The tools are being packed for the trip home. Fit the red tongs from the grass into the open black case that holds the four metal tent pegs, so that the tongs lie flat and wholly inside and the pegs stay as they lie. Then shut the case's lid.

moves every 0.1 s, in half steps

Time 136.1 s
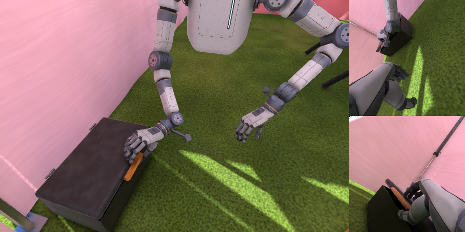C542 R465650356445562444459422453040t515518625i521573625m504574626r488573621l472574610e484597445 L576651385502597474600500509057t515490624i521417625m504417626r488417622l472415609e644564425

R494528499508498497500t499503500
R494528499509498496500r500497500l500497500
R494530499508498494500t500508499i500496499m500496499r500495500l500495500
R493530500508498494500t501509498i500494499
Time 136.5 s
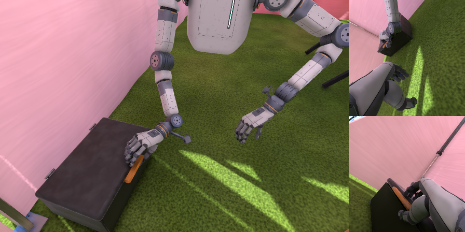C542 R465653356446564445460423450043t514519625i521575625m503578626r487572622l472571610e486597443 L576651385502596474600500509057t515490624i521417625m504417626r488417622l472415609e644564425

R493524500i500493499r500499500
R494520499t501508499
R500502500500500500500
R500500500r500499500
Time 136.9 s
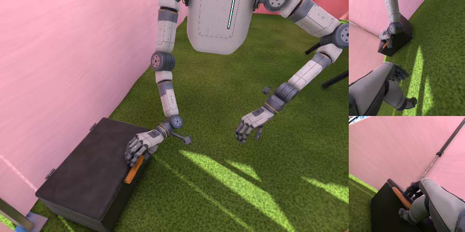C542 R465653356445562444462422451038t515522624i521574625m503577626r487573622l472569610e487597442 L576651385502597474600500509057t515490624i521417625m504417626r488417622l472415609e644564425

Rm501494499r500498500
Rt500508499
hold
Rt500506499i500496499m500497499
Rt500501500i500499500m500499500r500500499
Rt500498500i500502500m500502500r500502500l500502500
Rt500496500i500504500m500504500r500504500l500504500
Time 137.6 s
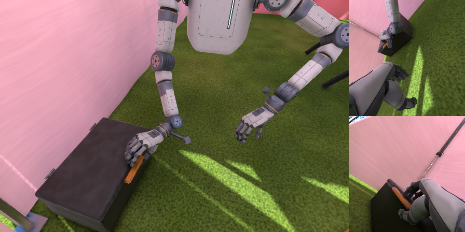C542 R465653356445562444461422451041t515520624i521575625m504577626r487573621l472570610e487597442 L576651385502597474600500509057t515490624i521417625m504417626r488417622l472415609e644564425

Rt500492500i500509500m500508500r500511500l500512500
Rt500489500i500511500m500509500r500511500l500516500
R500500500i500508500m500504500
Rt500495500i500502500
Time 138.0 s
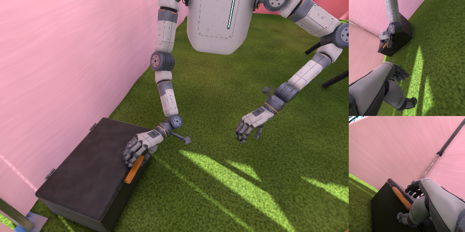C542 R465653356446563445460423450061t515510624i521585625m504586626r487584622l472586610e487597443 L576651385502597474600500509057t515490624i521417625m504417626r488417622l472415609e644564425

Rt500499500
hold
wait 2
R502498506
R507496517
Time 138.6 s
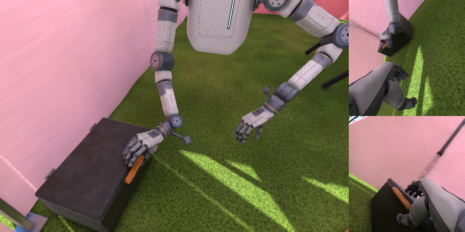C542 R465653356446563445460423450061t515509624i521585625m504585626r487585622l472587610e486597443 L576651385502597474600500509057t515490624i521417625m504417626r488417622l472415609e644564425

R513494528
R517490537
R521478539
R526454535
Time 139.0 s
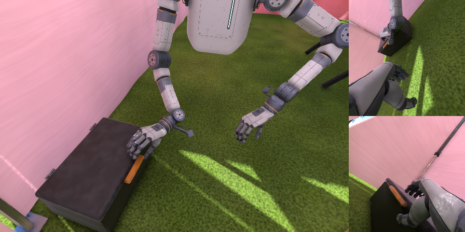C542 R469651363446564445460423450061t515509624i521585625m504585626r487585622l472587610e482599453 L576651385502597474600500509057t515490624i521417625m504417626r488417622l472415609e644564425

R526428525
R526410518500500500500
R525410514
R517432510
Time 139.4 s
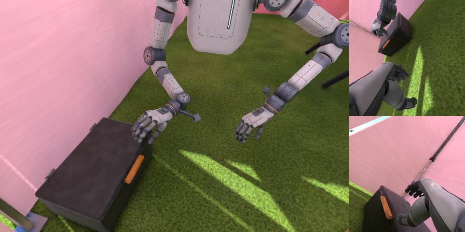C542 R474633368446564445460423450061t515509624i521585625m504585626r487585622l472587610e477600463 L576651385502597474600500509057t515490624i521417625m504417626r488417622l472415609e644564425

R511458504
R506480501
hold
hold
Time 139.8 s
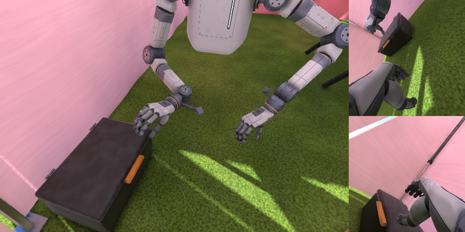C542 R476627369446564445460423450061t515509624i521585625m504585626r487585622l472587610e476599464 L576651385502597474600500509057t515490624i521417625m504417626r488417622l472415609e644564425

hold
hold
R500500500
hold
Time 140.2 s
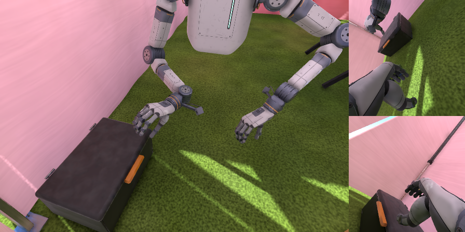C542 R476628369446564445460423450061t515509624i521585625m504585626r487585622l472587610e476599464 L576651385502597474600500509057t515490624i521417625m504417626r488417622l472415609e644564425

hold
hold
hold
hold
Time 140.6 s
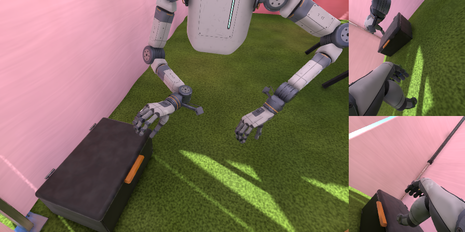C542 R476627369446564445460423450061t515509624i521585625m504585626r487585622l472587610e476599464 L576651385502597474600500509057t515490624i521417625m504417626r488417622l472415609e644564425

done
